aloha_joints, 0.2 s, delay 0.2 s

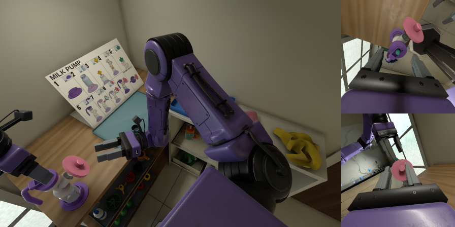R joints 119 9 2 119 -120 122 151, 435 -70 934, 32 92 24, 94 -26 -24, 40. L joints 107 33 86 101 68 112 -35, 472 81 987, 0 -1 -100, -92 -40 0, 75. Torso joints 689. Base. Camera 104 -57 1402, 45 -47 -76, -72 -69 0
[1.862, 0.583, 1.495, 1.768, 1.190, 1.956, -0.615, 0.80, 2.077, 0.154, 0.028, 2.071, -2.094, 2.125, 2.636, 0.42, 0.689, 0.000, 0.000, 0.000]

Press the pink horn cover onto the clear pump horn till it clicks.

[1.997, 0.549, 1.511, 1.681, 1.248, 2.083, -0.721, 0.80, 2.261, 0.238, -0.052, 2.302, -2.199, 2.120, 2.570, 0.42, 0.689, 0.000, 0.000, 0.001]
